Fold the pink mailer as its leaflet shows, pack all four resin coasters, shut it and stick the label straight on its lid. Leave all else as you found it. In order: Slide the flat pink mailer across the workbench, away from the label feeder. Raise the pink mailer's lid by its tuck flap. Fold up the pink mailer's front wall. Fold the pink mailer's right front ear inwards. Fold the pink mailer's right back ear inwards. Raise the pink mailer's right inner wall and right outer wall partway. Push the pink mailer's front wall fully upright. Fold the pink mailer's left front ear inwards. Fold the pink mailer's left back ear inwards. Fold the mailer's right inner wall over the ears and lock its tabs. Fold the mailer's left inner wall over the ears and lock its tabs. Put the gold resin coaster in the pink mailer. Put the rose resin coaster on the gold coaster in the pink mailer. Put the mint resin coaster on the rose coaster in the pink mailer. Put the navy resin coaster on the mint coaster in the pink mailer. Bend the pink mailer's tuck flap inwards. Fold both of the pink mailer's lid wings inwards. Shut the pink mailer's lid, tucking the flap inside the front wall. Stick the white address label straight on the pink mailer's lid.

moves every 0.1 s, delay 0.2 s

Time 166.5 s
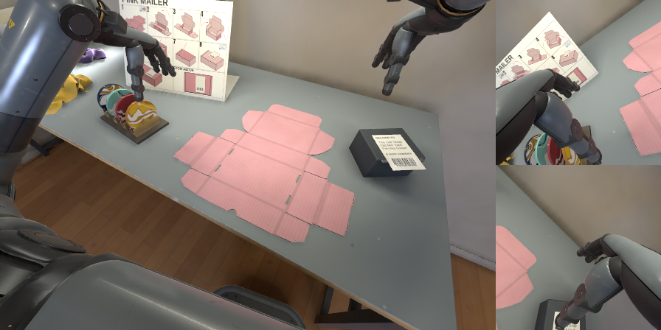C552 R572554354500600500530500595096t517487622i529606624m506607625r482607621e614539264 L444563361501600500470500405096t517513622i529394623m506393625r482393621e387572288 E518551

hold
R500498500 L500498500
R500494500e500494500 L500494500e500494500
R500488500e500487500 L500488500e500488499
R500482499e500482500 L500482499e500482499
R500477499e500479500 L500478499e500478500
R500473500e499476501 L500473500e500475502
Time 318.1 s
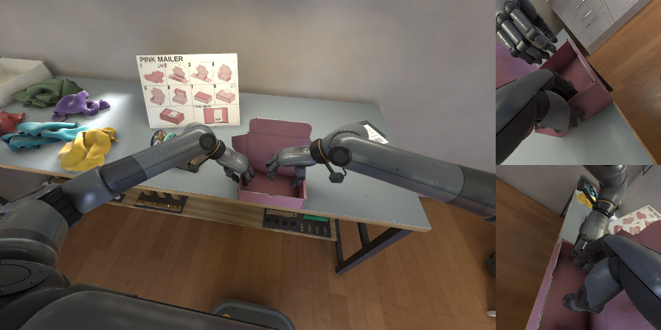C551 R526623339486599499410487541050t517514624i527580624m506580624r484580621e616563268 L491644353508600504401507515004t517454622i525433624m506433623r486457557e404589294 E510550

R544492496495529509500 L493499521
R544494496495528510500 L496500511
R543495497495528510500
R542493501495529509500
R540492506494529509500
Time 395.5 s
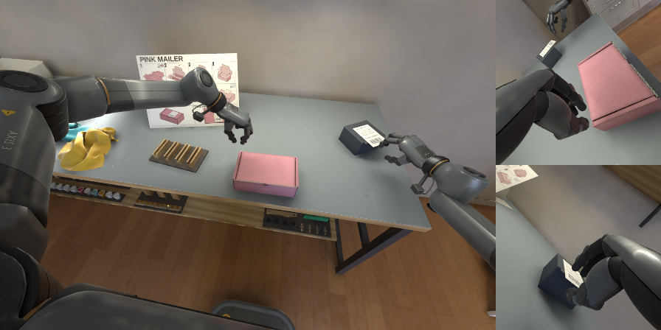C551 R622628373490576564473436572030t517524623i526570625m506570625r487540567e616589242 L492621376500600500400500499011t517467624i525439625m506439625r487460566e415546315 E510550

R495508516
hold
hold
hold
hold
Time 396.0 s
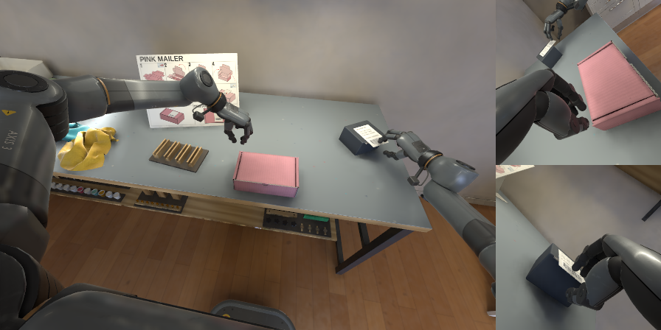C551 R627633383490576564472436572030t517524623i526570625m506570625r487540567e611591256 L492621376500600500400500499011t517467624i525439625m506439625r487460566e415546315 E510550

hold
L499500500
hold
hold
R498499506t500502500i500497500m500497500
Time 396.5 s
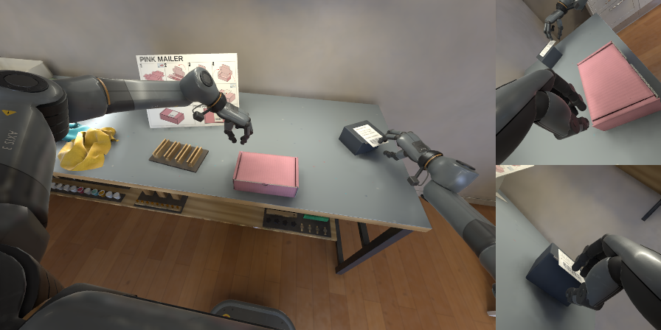C551 R627633383490576564473436572030t517524623i526570625m506570625r487540567e611591256 L492621376500600500400500499011t517467624i525439625m506439625r487460566e415546315 E510550

R495499513501500500500t500504500i499494500m500495500
R494499517t500504500m500495500
R495499516t500504501i499494500m500495500
R497499509t500503501i499494500m500495500
R499499502t500504500i499494500m500495500
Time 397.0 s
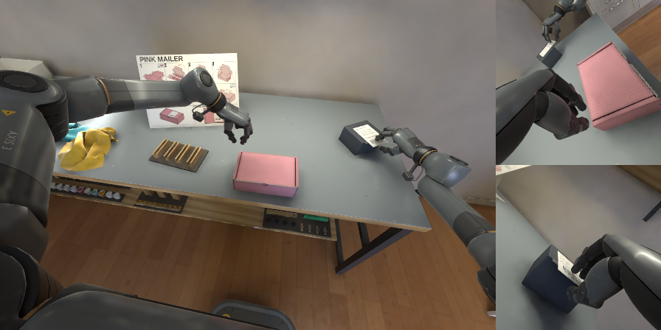C551 R625632388490576565472435571021t517527623i525565625m506565625r487540567e608591261 L492621376500600500400500499011t517467624i525439625m506439625r487460566e415546315 E510550

R500498500t500506500i499493500m500494500
R500496501t500506500i499493500m500494500
R499496501t500506500i499493500m500494500
R499496501t500507499i500498499m500494499
Rt500507499
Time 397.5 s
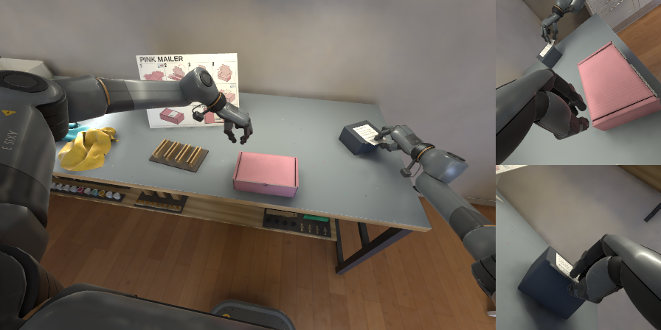C551 R624631390490576565473435571006t517533624i524556626m506557625r487540567e607590264 L492621376500600500400500499011t517467624i525439625m506439625r487460566e415546315 E510550

Rt501504499i499494498m500499499
Rt501507498i499491498m500497499r500500498
Rt502511496i499489497m500495497r500500497
R500499499t502513495r500500497
R501494498i499490496r500500497
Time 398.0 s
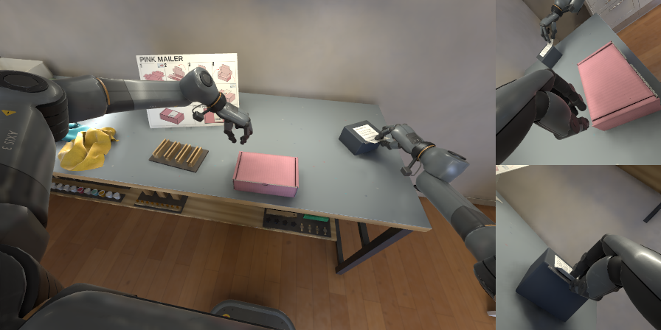C551 R624630390490575565473435571000t516538624i524553626m506553624r487540566e607589264 L492621376500600500400500499011t517467624i525439625m506439625r487460566e415546315 E510550

R502488495r500500497
R504479490t501511496r500500497
R504473487m500496498r500500497
R504471488
R504472488r500501497
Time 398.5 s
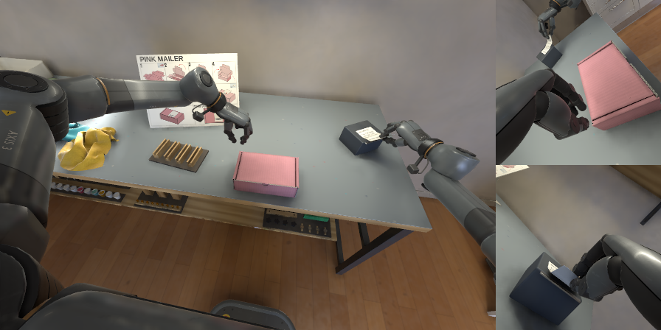C551 R625623388490576565473435571000t516540623i524551625m506552623r487540561e611587260 L492621376500600500400500499011t517467624i525439625m506439625r487460566e415546315 E510550

R504473488501501500500
R500474487502503500500
R481478484503505501500r500501499
R459484481505506501500
R445492482506507500500
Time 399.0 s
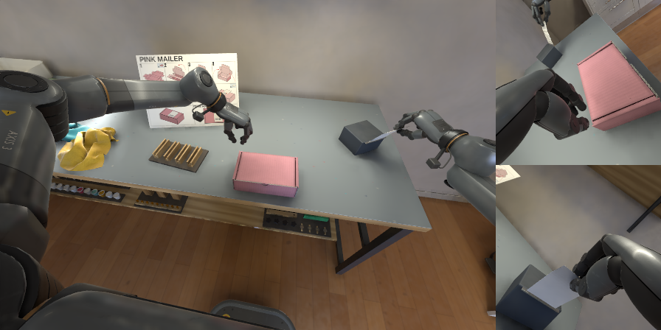C551 R626609380493574566475434571000t516539623i524551625m506552623r487541558e619581248 L492621376500600500400500499011t517467624i525439625m506439625r487460566e415546315 E510550

R440498484505507500500r500501499
R439501486505507501500
R439501486506507501500e472541487
R439502485506508500500
R438502485505507500500
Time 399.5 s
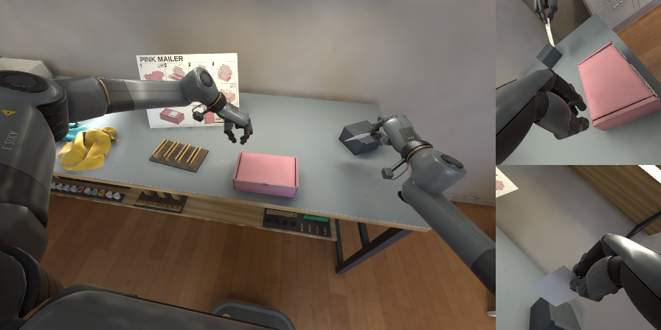C551 R596606371501568574486427567000t516539623i524551625m506552623r486543556e615594233 L492621376500600500400500499011t517467624i525439625m506439625r487460566e415546315 E510550

R438502485505507501500
R439502486505507501500e451535496
R439501486505507500500e449529497
R439501486505507500500e448525497
R439502485505507501500e450519497
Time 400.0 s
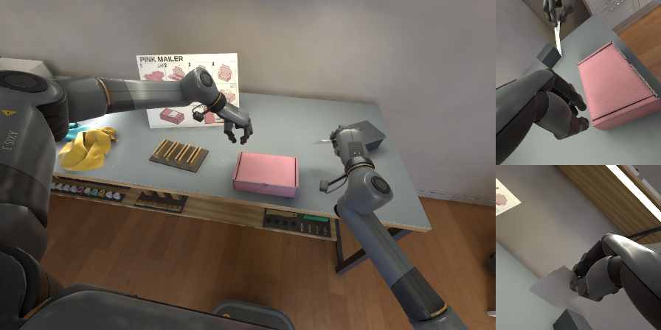C551 R563606363512560579495421561000t516539623i524551625m506552623r486543556e592616229 L492621376500600500400500499011t517467624i525439625m506439625r487460566e415546315 E510550

R438503486505507501500e455513500
R439506487505507500500e466507506
R442509489505507500500e486502519
R455514493505505500500e498499523
R472517497503503500500e500498520
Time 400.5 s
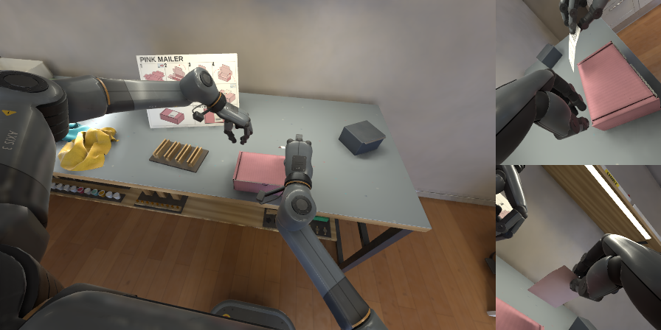C551 R530608356523553582505415553000t516539623i524551625m506552623r486543556e567625230 L492621376500600500400500499011t517467624i525439625m506439625r487460566e415546315 E510550

R487512499501502500500e500498511
hold
hold
R500500500
R500501500 L501500500
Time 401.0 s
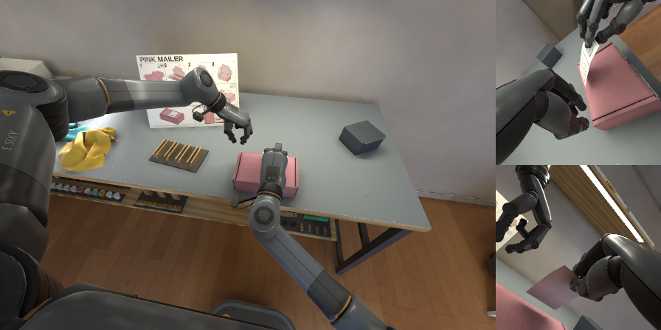C551 R519613354527549583507413549000t516539623i524551625m506552623r486543556e566624238 L492621376500600500400500499011t517467624i525439625m506439625r487460566e415546315 E510550

R501506500503501500500 L507501498
R502512499506501500500 L513502496
R502515498507501499500 L521504494
R502515498507502499500 L527505493500499500500
R500515496505501499500 L529505492
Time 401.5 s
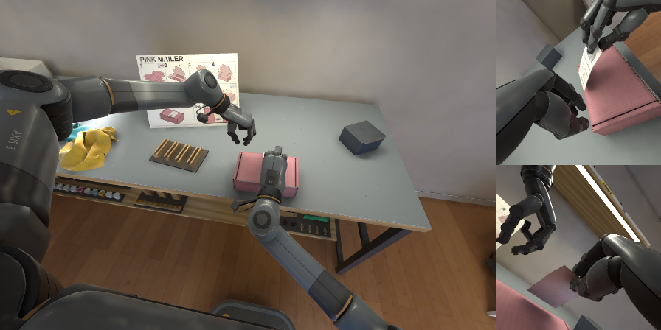C551 R520616354528544585507411544000t516539623i524551625m506552623r486543556e568624238 L496622375500600500400500499011t517467624i525439625m506439625r487460566e416546316 E510550

R499515493 L529504492
R499515491 L530505492
R499516492 L529505493
R499516494 L523504494
R499516495 L516502496500499500500
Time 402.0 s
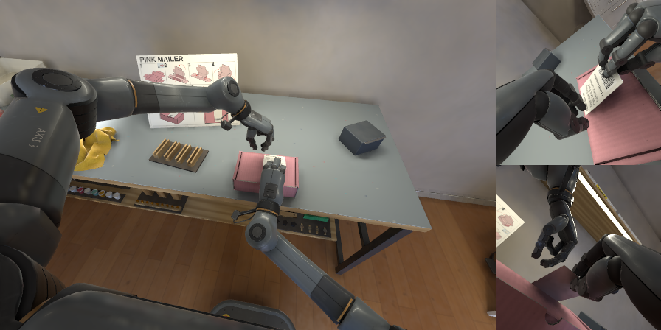C551 R520625351529539587507408539000t516539623i524551625m506552623r486543556e569624238 L512625370500600499400500498011t517467624i525439625m506439625r487460566e424547319 E510550

R499510497 L508501498
hold
hold
L505504497
L511508495
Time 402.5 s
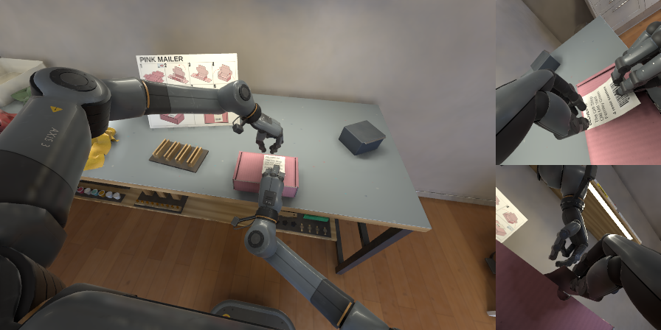C551 R519630349530539587507408539000t516539623i524551625m506552623r486543556e569624237 L518626369500600499400500497011t517467624i525439625m506439625r487460566e429548320 E510550

L514511495
L513511496
L508512497
L503513499501500500500
L500512500
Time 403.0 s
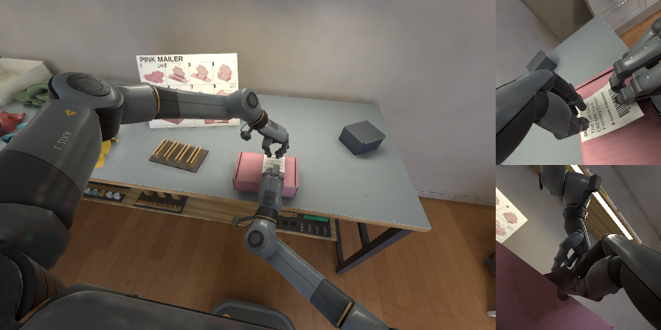C551 R519630349530539587507408539000t516539623i524551625m506552623r486543556e569624237 L523631367500600499400500497011t517467624i525439625m506439625r487460566e433550321 E510550

L499509500
L500505500
Li500499500
hold
Li500498500
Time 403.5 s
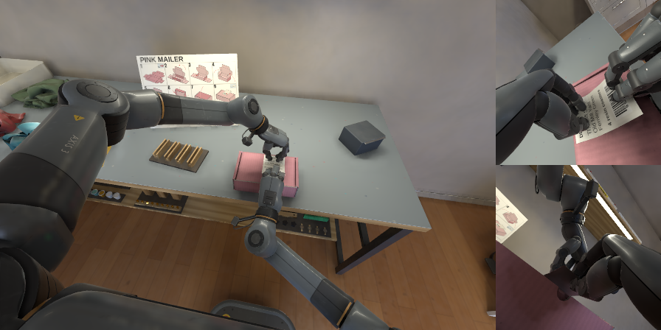C551 R519630350530539587507408539000t516539623i524551625m506552623r486543556e569624238 L524635367500600500400500497011t517467624i525440625m506439625r487460566e434553322 E510550

Rt501507498i500494498
R500499500t500503499i500498499m500499499
R500498500t500499500i500501500m500501500 L500503500
R501497501t500499500m500502500 Lt499501500
R501496501t500498500i500502500m500502500 L499501500m500499500
R501496501t500498500i500503500m500503500 L499494499
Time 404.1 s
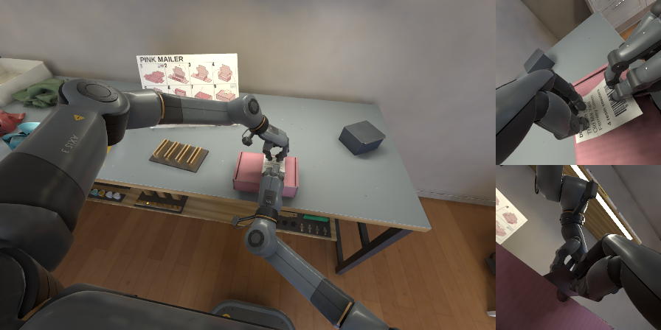C551 R519629350529539587507408539000t516538623i524552625m506553623r486543556e569624237 L524635367500600500400500497011t517467624i525439624m506439625r487460566e434553322 E510550

R501497500t500494500i501508500m500506500r500499502 L499487496
Rt500490500i501512500m500508501r500499505 L497487484
Rt501489500i501509500m500507501r500498506 L495495474i500501500
Rt501491500r500498506 L496504481
Rt501494500i500501500m500502500r500499505 L498511493
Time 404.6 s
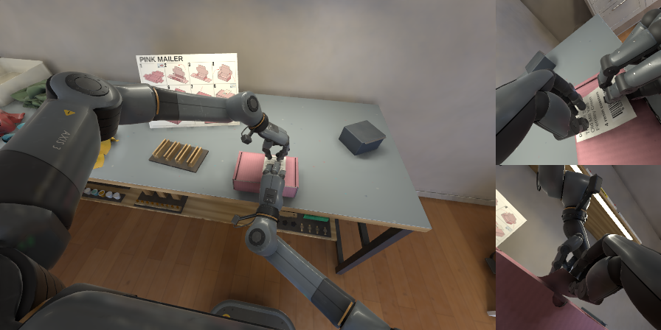C551 R520628350529539587507408539010t516532623i525560625m506559623r487542558e569624237 L523631363500600500400500497013t516468624i525438625m506438625r487460566e431549321 E510550

R500500501t500497500m500501500r500500504 L500513500t501500500
Rt500499500 L500511501
Rt500502500 L500505500
L499503499i500499500
Rt499505500 Lt500499500m500501500
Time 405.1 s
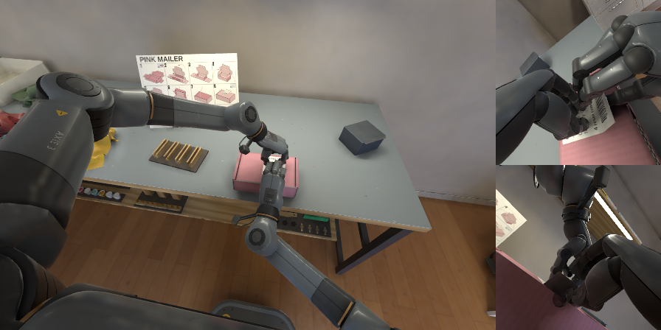C551 R520628350530539587507408539026t517522623i525564625m506564624r487540566e569624237 L522635359500600500400500497012t517468624i525440625m506439625r487460566e429550320 E510550

Rt499506500
Rt499506500
Rt499506500
Rt500506499
hold
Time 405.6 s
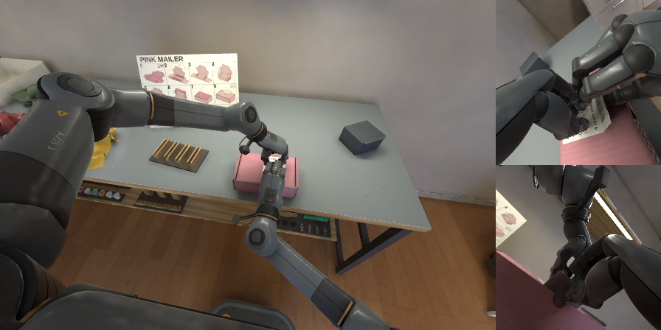C551 R520628350530539587507408539023t517525624i525564625m506564624r487540566e570624237 L522635359500600500400500497012t517468624i525439624m506439624r487460566e429550320 E510550

Lt499500500
Rt500505499 Lm500499500
hold
Rt500505499
Rt499504498
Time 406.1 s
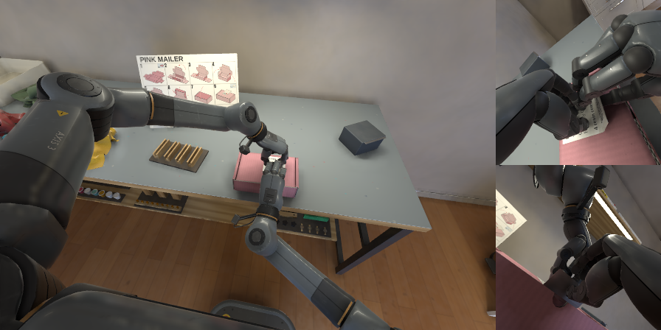C551 R520628350530539587507408539020t517527624i525564625m506564624r487540566e570624237 L522635359500600500400500497012t517468624i525439624m506439624r487460566e429550320 E510550

Li500499501
R500500497
R499499494t500502500
R499501490
R498501486
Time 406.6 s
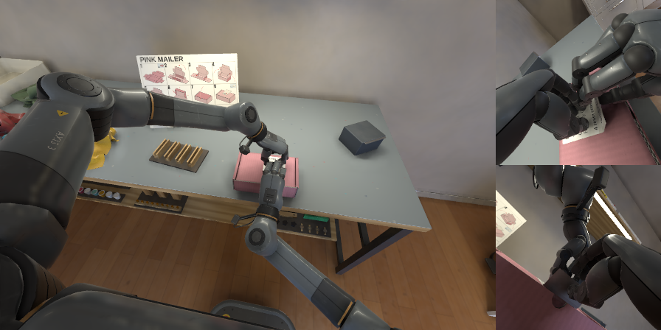C551 R520627349529539587507408539017t516530622i525564625m506564624r487540566e570624237 L522635359500600500400500497012t516468624i525439625m506439624r487460566e429550320 E510550

R499500482 Lt500499500
R499498481 Li500498500
R499498487 Lt501500500
R500500496 Li500498500
Lt501500500i500498500
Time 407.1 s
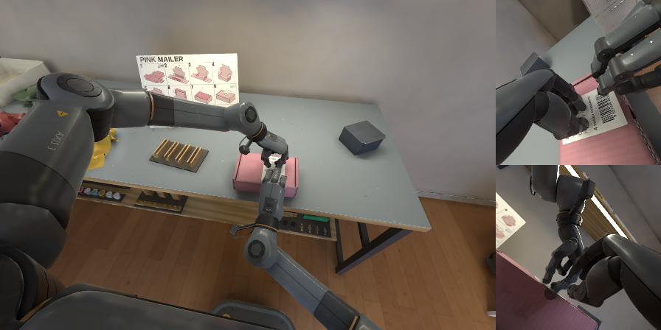C551 R519627341529539587507408539018t516530623i525564625m506564624r487540566e571624231 L522635359500600500400500497012t516467624i525440625m506439624r487460566e429550321 E510550

hold
hold
hold
R503494491497499502500t500494500i501506500m500507500 L500494501
R508488483494497503500t500488500i501511500m500512500 L501487505m500501500
R521483484491496504500t500485500i501515500m500515500 L504485517i500501500
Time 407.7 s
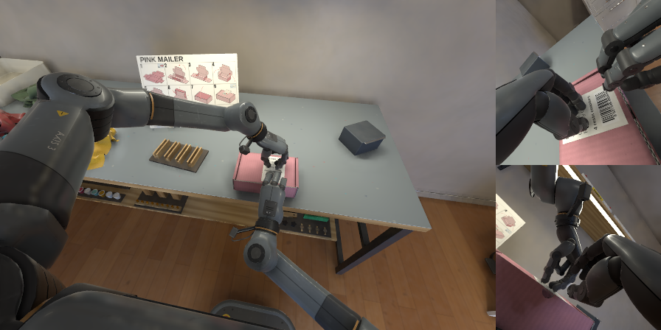C551 R519627340530539587507408539018t516530623i525564625m506564624r487540566e571624230 L522635359500600500400500497012t517467623i525438624m506439624r487460566e429550321 E510550

R534480491489496505500 L506491526
R542482503488495506500 L505503519
R546486513488495505500 L502511508m500499500
R547487517489495505500 L500513501
R547486517489495506500e531484502 L499510499
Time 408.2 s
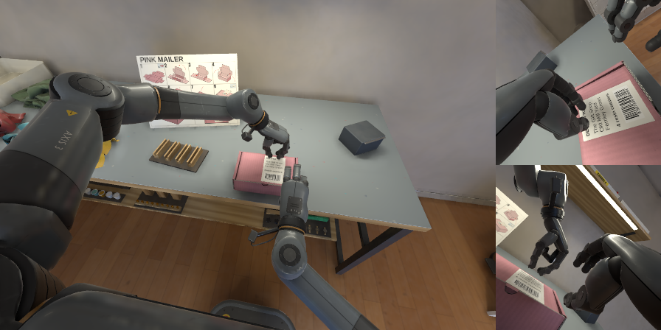C551 R532619335519556580511417555048t516515623i527580625m506580624r487540566e582620218 L524631367500600500400500497012t517467624i525438624m506440624r487460566e434551322 E510550

R548486517488495506500e536479508 L500505499
R546488517488495505500e538475510 L500501500
R537491514490496505500 L500493496
R526493510493498504500 L498485490
R514495505 L496486478
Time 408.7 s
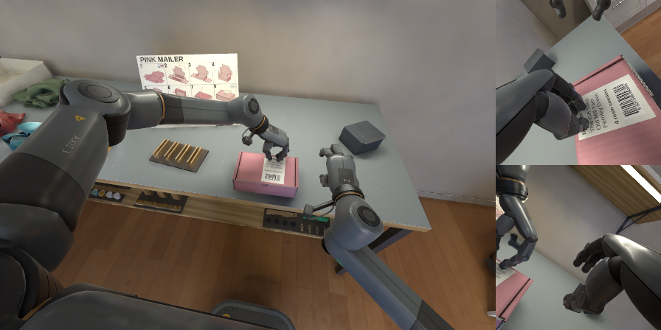C551 R557613344505574567511433573050t516514623i527580625m506580624r487540566e600610219 L524635367500600500400500497012t517467624i525439624m506439624r487460566e434553322 E510550

R504498501499500500500 L494494467
L494499462
L495501464
L497508478499500500500
R500500500 L499513493
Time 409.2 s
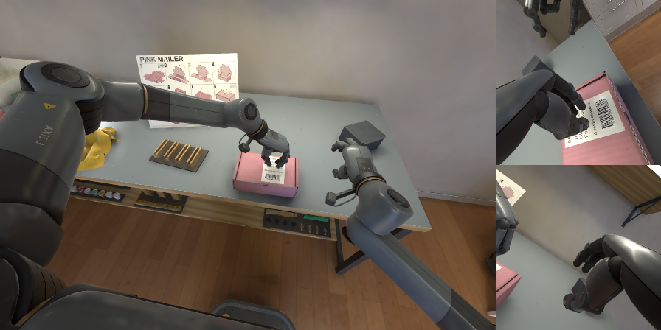C551 R564611347500578562511438578050t516514623i527580625m506580624r487540566e607604221 L522630354500600501400500497012t517467624i525439624m506439624r487460566e427545320 E510550

L499514500
L500511501
hold
hold
hold
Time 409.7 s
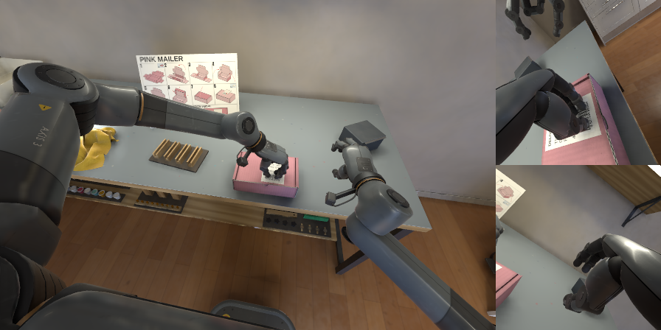C551 R564611346501579562512438578050t516514623i527580625m506580624r487540566e606605221 L521635348500600500400500497013t517468624i525439624m506439624r487460566e425546319 E510550

L500503500
hold
L500501500
L500492500t500499500
L500483499
L500485500
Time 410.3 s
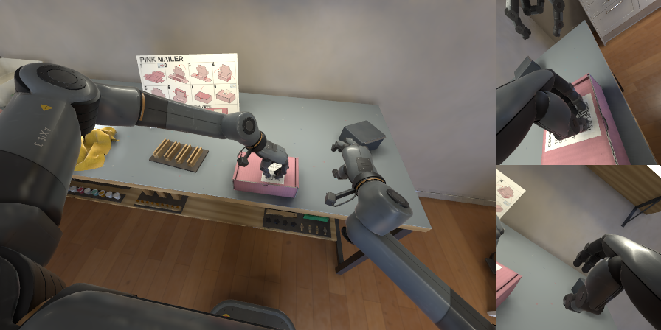C551 R564611346501578562512438578050t516514623i527580625m506580624r487540566e606605221 L521635348500600500400500497012t517468624i525439624m506439624r487460566e426546319 E510550

hold
Lt500501500
hold
L500498500t500503500i500497500m500497500
L500489499500499500500t500509500i501492500m500492500
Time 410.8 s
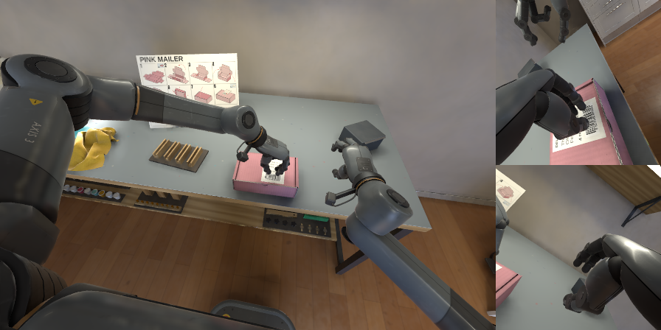C551 R564611346501578562512438578050t516514623i527580625m506580624r487540566e606605221 L521630348500600500400500497012t517467624i525439624m506439624r487460566e425543319 E510550

L498478499500498500500t500514500i501487500m500487500
L489468502500497500500t500516500i501484500m500484500
L478465504500496499500m500489500
L464474508500495499500
L454486510499495500500
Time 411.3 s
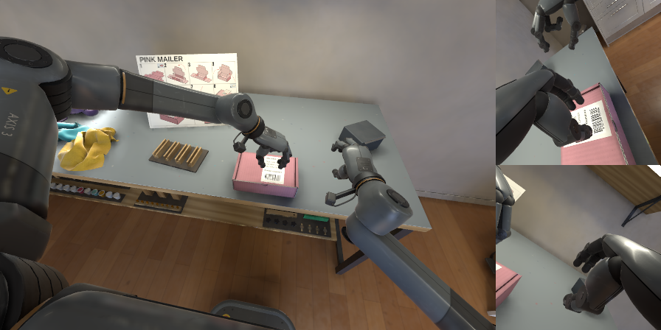C551 R564611346500578562512438578050t516514623i527580625m506580624r487540566e606605221 L517619349500600500400500494043t517483624i526423625m506423624r487460566e422537317 E510550

L449492511499496500500
L449493511499496500500
L450493511500495500500
L452493510500496500500
L461494509499497501500
